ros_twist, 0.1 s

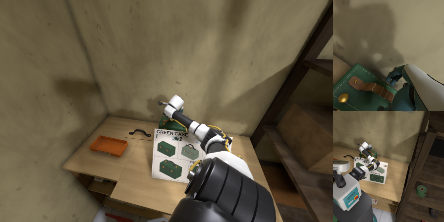R 404 -691 978, 0 0 -100, 40 -91 0, 58, tips 15 11 124, 23 85 126, 6 82 125, -10 40 66, -21 39 59. Base. Head -54 37. Camera 42 -78 1568, 46 -65 -60, -81 -58 0

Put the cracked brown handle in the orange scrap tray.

twist: {linear: {x: -0.004, y: 0.001, z: -0.001}, angular: {x: 0.00, y: 0.00, z: 0.00}}
gripper: {position: 0.039}
thumb: {thumb_x: 0.000, thumb_y: 0.025, thumb_z: 0.001}
index: {index_x: 0.000, index_y: -0.043, index_z: 0.000}
middle: {middle_x: 0.000, middle_y: -0.036, middle_z: 0.000}
ring: {ring_x: 0.000, ring_y: 0.000, ring_z: 0.000}
little: {little_x: 0.000, little_y: 0.000, little_z: 0.000}
cmd_vel: {linear: {x: 0.000, y: 0.000}, angular: {z: 0.00}}
head: {pan: 0.00, tilt: 0.00}
